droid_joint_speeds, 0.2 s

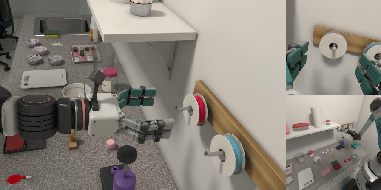R joints 15 41 162 72 16 -72, 759 -130 391, 100 0 -9, 0 -100 0, 102. Torso joints 366. Camera 568 -532 738, 29 77 -57, 95 -29 9

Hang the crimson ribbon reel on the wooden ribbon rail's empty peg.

[0.03, -0.07, 0.09, 0.03, 0.03, -0.03, 0.15, 0.000]
